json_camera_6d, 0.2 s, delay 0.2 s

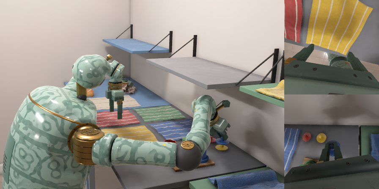R 339 175 1364, 50 62 60, 61 23 -75, 15. L -127 88 1562, -1 97 26, 39 24 -89, 110. Base. Camera 1408, 1 -97 -26
{"right": {"position": [0.339, 0.175, 1.364], "rotation": [0.611, -0.747, 0.264, 0.613, 0.235, -0.755], "gripper": 0.015}, "left": {"position": [-0.127, 0.088, 1.562], "rotation": [0.921, -0.092, 0.379, 0.390, 0.243, -0.888], "gripper": 0.110}, "base": [0.000, 0.000, 0.000]}

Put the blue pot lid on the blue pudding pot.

{"right": {"position": [0.278, 0.179, 1.347], "rotation": [0.613, -0.743, 0.268, 0.614, 0.235, -0.753], "gripper": 0.010}, "left": {"position": [-0.127, 0.088, 1.562], "rotation": [0.921, -0.093, 0.379, 0.390, 0.244, -0.888], "gripper": 0.110}, "base": [0.000, 0.000, 0.000]}
